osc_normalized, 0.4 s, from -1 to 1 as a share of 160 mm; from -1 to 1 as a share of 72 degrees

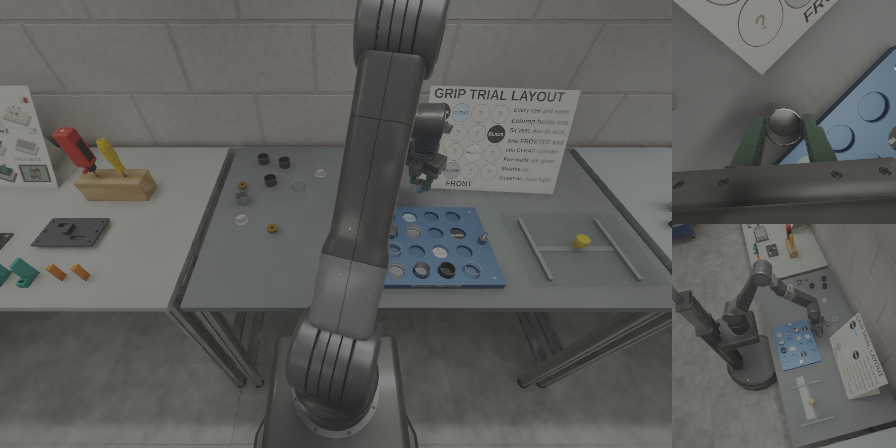R 587 -247 79, 17 -15 -97, -68 -74 0, 38. Base. Head 0 49. Camera -90 -1 670, 66 0 -75, 0 -100 0

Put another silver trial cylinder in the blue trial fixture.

[-0.435, -0.140, -0.107, 0.002, 0.000, 0.155, 0.38, 0.000, 0.000, 0.000, 0.000, 0.000]
